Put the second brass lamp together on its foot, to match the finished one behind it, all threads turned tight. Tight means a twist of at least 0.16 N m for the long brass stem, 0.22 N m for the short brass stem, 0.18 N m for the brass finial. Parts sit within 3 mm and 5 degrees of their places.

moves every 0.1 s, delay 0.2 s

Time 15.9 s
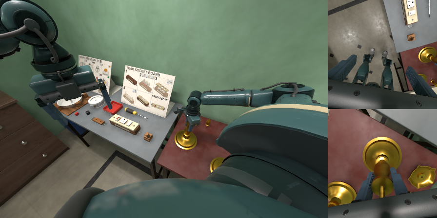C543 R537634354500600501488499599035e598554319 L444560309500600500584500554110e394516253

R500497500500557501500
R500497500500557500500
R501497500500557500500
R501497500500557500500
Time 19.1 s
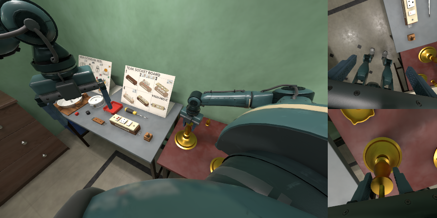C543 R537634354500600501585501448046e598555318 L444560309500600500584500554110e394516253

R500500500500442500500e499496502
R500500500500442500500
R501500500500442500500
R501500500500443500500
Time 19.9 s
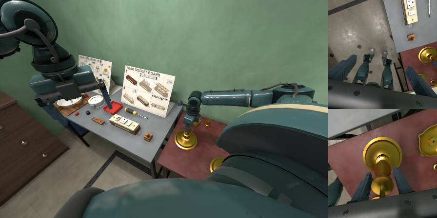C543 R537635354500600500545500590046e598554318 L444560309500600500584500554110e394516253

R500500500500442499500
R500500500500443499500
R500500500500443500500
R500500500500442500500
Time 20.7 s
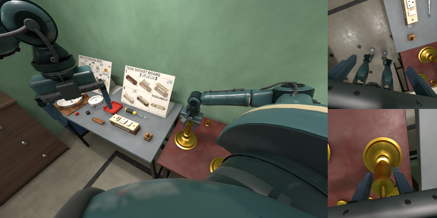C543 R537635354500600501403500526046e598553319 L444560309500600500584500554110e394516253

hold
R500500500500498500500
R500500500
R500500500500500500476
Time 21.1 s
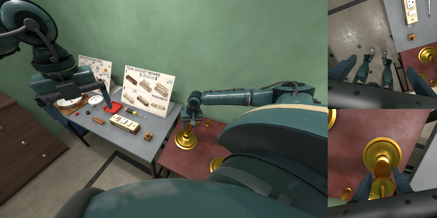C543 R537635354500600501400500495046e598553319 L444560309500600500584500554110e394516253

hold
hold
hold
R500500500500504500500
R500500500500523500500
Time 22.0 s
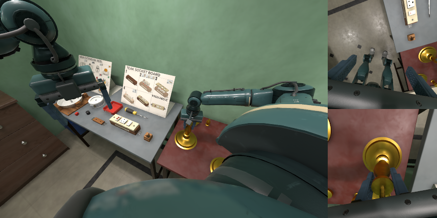C543 R537635354500600501404500527036e598553319 L444560309500600500584500554110e394516253

R500500500500558500500
R501500500500558500500
R501500500500558500500
R501500499500557500500
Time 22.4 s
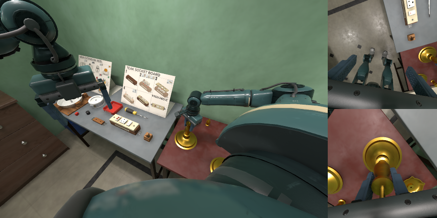C543 R537635354500600501455499589036e598554319 L444560309500600500584500554110e394516253

R501500499500557500500e501497500
R500500499500558500500
R500500499500558500500
R501500499501558500500
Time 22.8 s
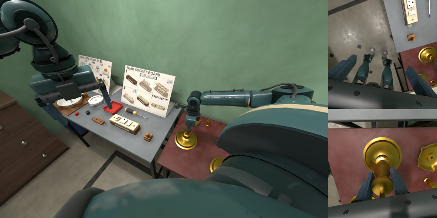C543 R537635354500600501535499594036e598554319 L444560309500600500584500554110e394516253

R501500499501558500500
R500500499500557500500
R500500499500557500500
R500500499500558500500
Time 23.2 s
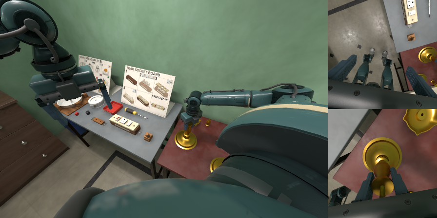C543 R537635354500600501596500527036e598555318 L444560309500600500584500554110e394516253

R500500499500558500500
R500500499500558500500
R500500499500558500500
R500500499500557500500e500497501
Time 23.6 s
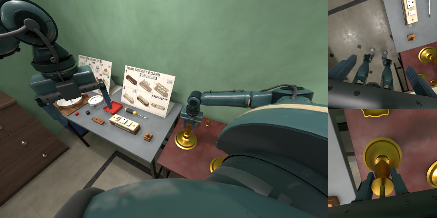C543 R537635354500600501585500447036e598556318 L444560309500600500584500554110e394516253

R500500499500557500500
R500500499500558500500
R500500499500554500500
R500500499500534500500
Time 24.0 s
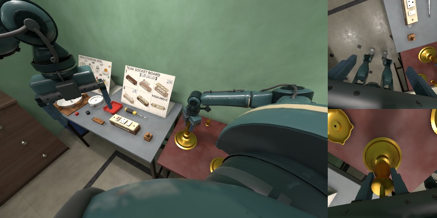C543 R537635354500600501528500404036e598555318 L444560309500600500584500554110e394516253

R500500500500514500500
hold
hold
R500500500500500500510
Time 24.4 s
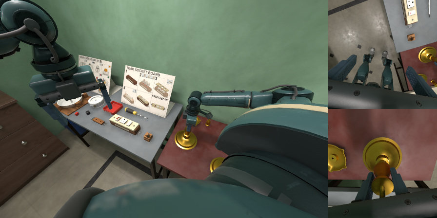C543 R537635354500600501477500403036e598556318 L444560309500600500584500554110e394516253

hold
hold
hold
R500500500501496500500
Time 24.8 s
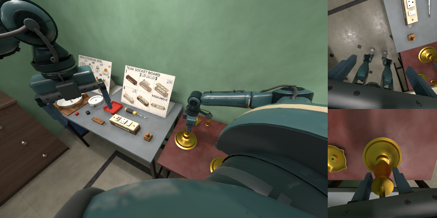C543 R537635354500600500476500403046e598556318 L444560309500600500584500554110e394516253

R500500500501476500500
R500500500500455500500
R500500500500445500500
R500500500500443500500
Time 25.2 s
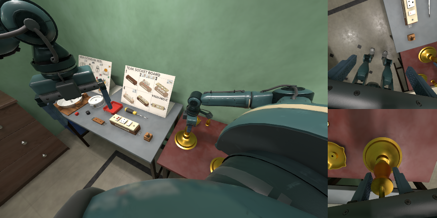C543 R537635354500600501490501401046e598556318 L444560309500600500584500554110e394516253

R500500500500443499500
R500500500500442499500
R500500500500442500500
R500500500500442500500
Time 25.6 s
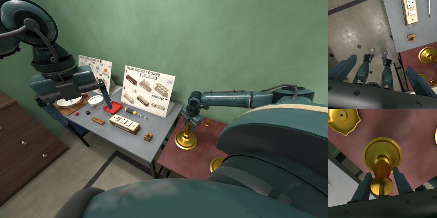C543 R537635354500600501565501424046e598556318 L444560309500600500584500554110e394516253

R500500500500443500500
R500500500500443500500
R500500500500443500500
R500500500500442499500e499496502
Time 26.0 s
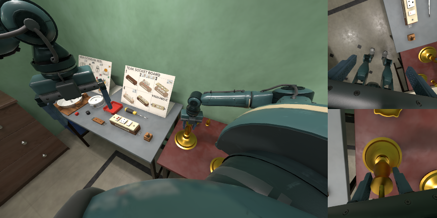C543 R537635354500600501600500507046e598555318 L444560309500600500584500554110e394516253

R500500500500442499500
R500499501500443500500
R500500500500443500500
R500500500500442500500
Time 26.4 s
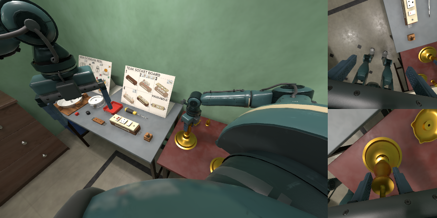C543 R537635354500600501562499579046e598554319 L444560309500600500584500554110e394516253

R500500500500442499500
R500500500500442500500
R500500500500442500500
R500500500500443500500
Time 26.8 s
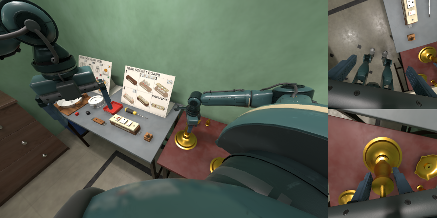C543 R537635354500600501494499600046e598554319 L444560309500600500584500554110e394516253

R500500500500443500500
R500500500500443500500
R500500500500442500500
R500500500500446500500
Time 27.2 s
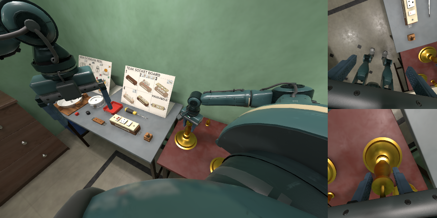C543 R537635354500600501422499563046e598554319 L444560309500600500584500554110e394516253

R500500500500465500500
hold
hold
hold
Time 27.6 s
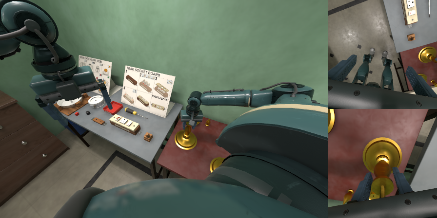C543 R537635354500600501400500496046e598554319 L444560309500600500584500554110e394516253

R500500500500500500477
hold
hold
hold
hold
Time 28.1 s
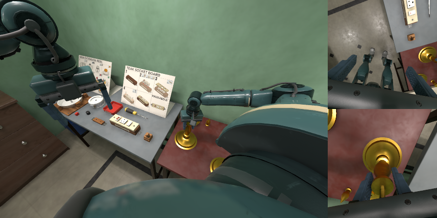C543 R537635354500600501400500495037e598554319 L444560309500600500584500554110e394516253

hold
R500500500500513500500
R500500500500535500500e500498501
R500500500500551500500
R500500500500556500500
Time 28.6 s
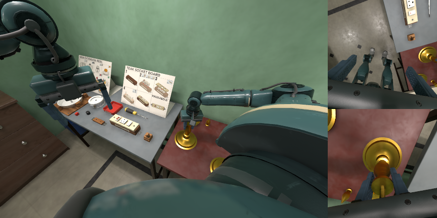C543 R537635354500600501400500502036e598554319 L444560309500600500584500554110e394516253

R500500500500558500500
R501500500500558500500
R501500500500558500500
R501500500500557500500
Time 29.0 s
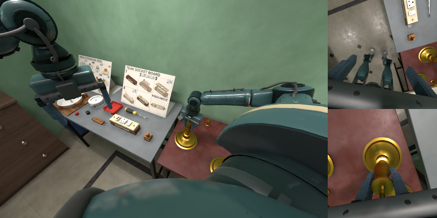C543 R537635354500600501430499571036e598554319 L444560309500600500584500554110e394516253

R501500500500558500500
R501500499500558500500
R501500499500558500500
R501500499500558500500e500499500
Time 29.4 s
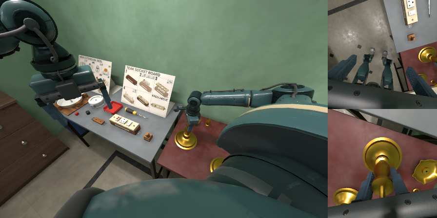C543 R537635354500600501505499600036e598554318 L444560309500600500584500554110e394516253

R501500499500558500500
R501500499500557500500
R501500499500557500500
R500500499500558500500
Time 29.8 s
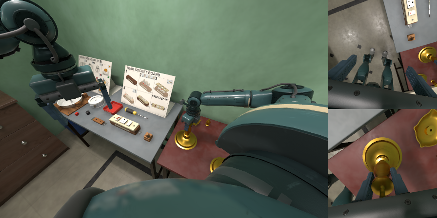C543 R537635354500600501578499563036e598555318 L444560309500600500584500554110e394516253

R500500499500558500500
R500500499500558500500
R500500499500558500500e500497501
R500500499500558500500
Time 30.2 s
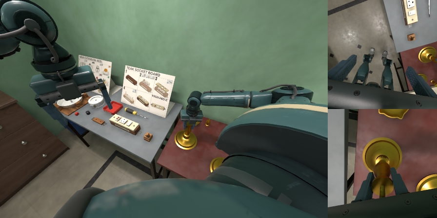C543 R537635354500600501597500475036e598556318 L444560309500600500584500554110e394516253

R500500499500557500500
R500500499500557500500
R500500499500558500500
R500500499500558500500
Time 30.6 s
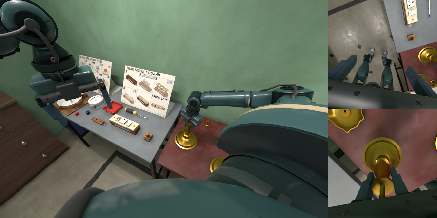C543 R537635354500600501547500412036e598555318 L444560309500600500584500554110e394516253

R500500499500545500500
R500500499500523500500
hold
hold
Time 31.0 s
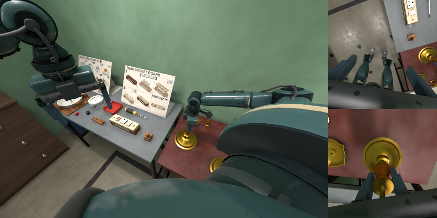C543 R537635354500600501478501402036e598556318 L444560309500600500584500554110e394516253

R500500500500500500510
hold
hold
hold
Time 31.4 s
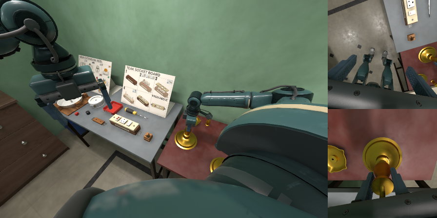C543 R537635354500600500476500403039e598556318 L444560309500600500584500554110e394516253

R499500500501496500500
R499500500501477500500
R500500500500456500500
R500500501500444500500
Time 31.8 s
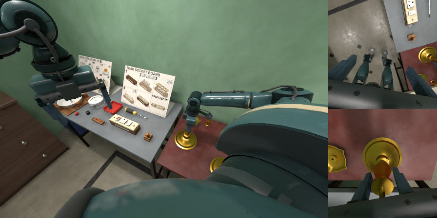C543 R537635354500600501478501402046e598556318 L444560309500600500584500554110e394516253

R500500500500442500500
R500500500500442500500
R500500500500443500500
R501500500500443499500
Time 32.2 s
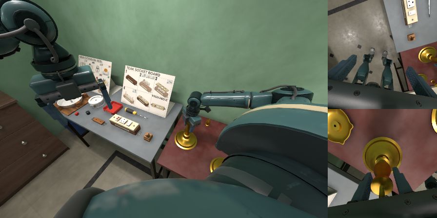C543 R537635354500600501547501412046e598556318 L444560309500600500584500554110e394516253

R501500500500442499500
R500500500500442500500
R500500500500442500500e499496502
R500500500500443500500
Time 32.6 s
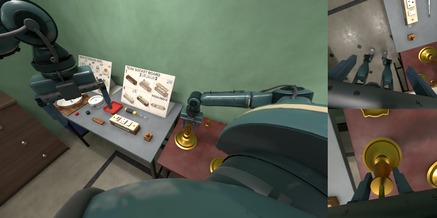C543 R537635354500600501597500476046e598556318 L444560309500600500584500554110e394516253

R500500500500443500500
R500500500500442499500
R500500500500442499500
R500500500500442500500
